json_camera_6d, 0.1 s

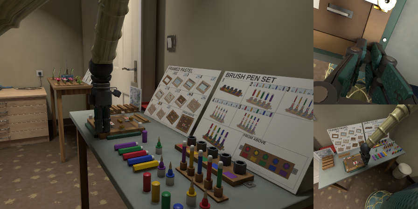R -209 87 920, -2 98 20, 48 19 -86, 11. Camera 1124, 2 -98 -21
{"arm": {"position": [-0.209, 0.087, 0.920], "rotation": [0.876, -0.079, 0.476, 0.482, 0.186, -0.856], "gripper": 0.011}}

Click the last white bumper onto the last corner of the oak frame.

{"arm": {"position": [-0.210, 0.083, 0.920], "rotation": [0.875, -0.081, 0.476, 0.483, 0.188, -0.855], "gripper": 0.000}}
